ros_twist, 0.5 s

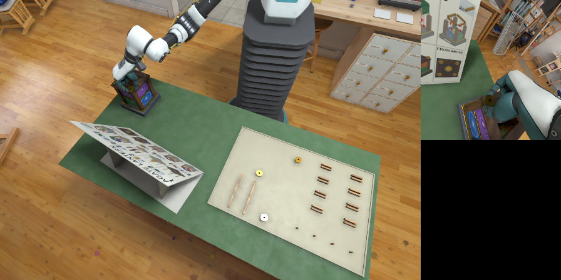R 478 -585 170, -1 -2 -100, 49 -87 1, 10, tips 14 28 125, 17 63 125, 7 45 74, -10 41 66, -21 40 60. Base. Camera 996 -111 823, -45 -13 -88, -20 98 -4

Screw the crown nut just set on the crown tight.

twist: {linear: {x: 0.000, y: 0.000, z: 0.000}, angular: {x: 0.00, y: 0.00, z: 0.00}}
gripper: {position: 0.015}
thumb: {thumb_x: -0.030, thumb_y: -0.031, thumb_z: 0.008}
index: {index_x: 0.020, index_y: 0.028, index_z: 0.008}
middle: {middle_x: 0.000, middle_y: 0.000, middle_z: 0.000}
ring: {ring_x: 0.000, ring_y: 0.000, ring_z: 0.000}
little: {little_x: 0.000, little_y: 0.000, little_z: 0.000}
cmd_vel: {linear: {x: 0.000, y: 0.000}, angular: {z: 0.000}}
